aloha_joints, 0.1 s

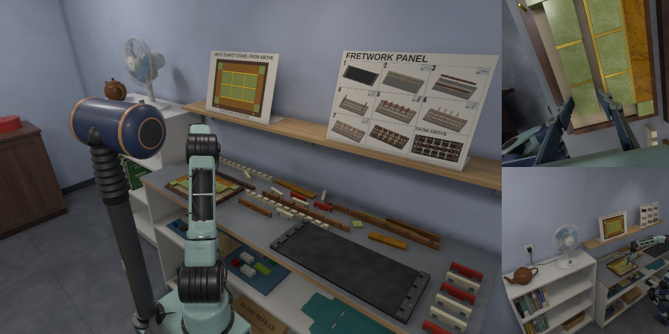R joints -43 34 14 72 -9 75 146, 388 449 22, 1 0 -100, 100 2 1, 56. Torso joints 118. Base. Camera -286 -521 694, 63 64 -43, 70 -72 -4
[-0.751, 0.597, 0.246, 1.258, -0.153, 1.302, 2.551, 0.41, 0.118, 0.000, 0.000, 0.000]

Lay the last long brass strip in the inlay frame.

[-0.753, 0.589, 0.246, 1.231, -0.150, 1.336, 2.548, 0.41, 0.118, 0.000, 0.000, 0.000]
